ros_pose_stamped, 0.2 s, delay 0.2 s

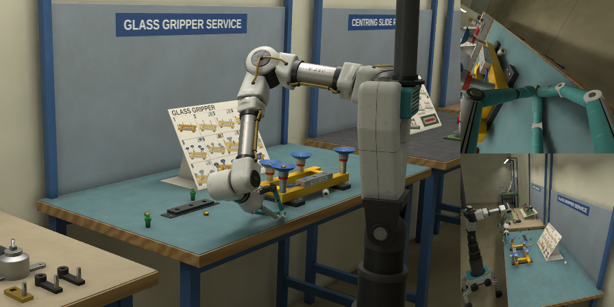R 366 -268 16, -27 -85 -45, 13 43 -89, 2, tips 0 -9 197, 6 3 197, -5 3 197. Base. Camera -273 1604 618, 39 -90 -21, -92 -40 2
pose: {position: {x: 0.3661, y: -0.2680, z: 0.0158}, orientation: {x: -0.127, y: -0.843, z: 0.517, w: 0.079}}
gripper: {position: 0.0019}
thumb: {thumb_x: 0.0000, thumb_y: -0.0091, thumb_z: 0.1974}
index: {index_x: 0.0058, index_y: 0.0031, index_z: 0.1972}
middle: {middle_x: -0.0055, middle_y: 0.0031, middle_z: 0.1974}
base: {forward: 0.0000, left: 0.0000, turn_left: 0.000}

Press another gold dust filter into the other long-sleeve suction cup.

pose: {position: {x: 0.3661, y: -0.2676, z: 0.0255}, orientation: {x: -0.127, y: -0.843, z: 0.517, w: 0.079}}
gripper: {position: 0.0118}
thumb: {thumb_x: 0.0000, thumb_y: -0.0123, thumb_z: 0.1994}
index: {index_x: 0.0112, index_y: 0.0063, index_z: 0.1993}
middle: {middle_x: -0.0108, middle_y: 0.0064, middle_z: 0.1995}
base: {forward: 0.0000, left: 0.0001, turn_left: 0.000}
